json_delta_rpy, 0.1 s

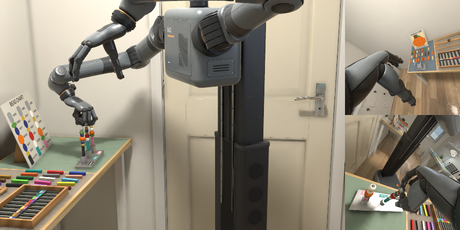R 365 -437 153, -5 3 -100, -66 75 6, 3, tips 17 31 107, 25 58 109, 6 44 66, -13 41 58. L 465 274 470, 6 -1 -100, -100 0 -6, 96, tips 17 13 122, 29 -106 123, 6 -107 125, -18 -107 121. Base. Camera 723 1416 639, -36 -90 -23, -93 38 -2

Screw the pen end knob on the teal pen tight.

{"right": {"position": {"x": 0.4, "y": -1.1, "z": -0.1}, "rotation": {"roll": 0.0, "pitch": -0.2, "yaw": -12.1}, "grip": 0.00, "middle": {"middle_x": 0.0, "middle_y": 0.0, "middle_z": -1.0}}}
